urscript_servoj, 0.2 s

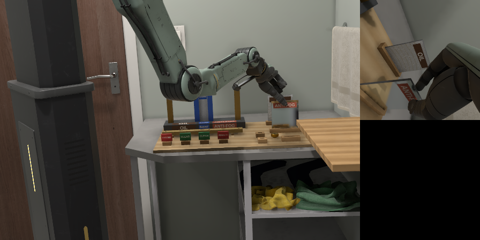R joints -15 23 80 -5 -46 -43, 787 153 134, 52 -36 -77, 67 74 10, 10, tips 20 35 149, 21 76 150, 8 53 90, -13 48 79. Torso joints 721. Base. Camera -390 -937 444, 53 82 -23, 83 -56 -7
servoj([-0.2558, 0.3963, 1.3890, -0.0803, -0.8064, -0.7574])
rq_move(233)
set_thumb([0.020, 0.035, 0.149])
set_index([0.021, 0.076, 0.150])
set_middle([0.008, 0.053, 0.090])
set_ring([-0.013, 0.048, 0.079])
set_torso([0.721])
set_base([0.000, 0.000, 0.0000])

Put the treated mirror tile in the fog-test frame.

servoj([-0.2518, 0.3978, 1.3705, -0.0763, -0.7878, -0.7615])
rq_move(246)
set_thumb([0.020, 0.039, 0.149])
set_index([0.022, 0.070, 0.150])
set_ring([-0.013, 0.049, 0.079])
set_base([0.000, 0.000, -0.0003])
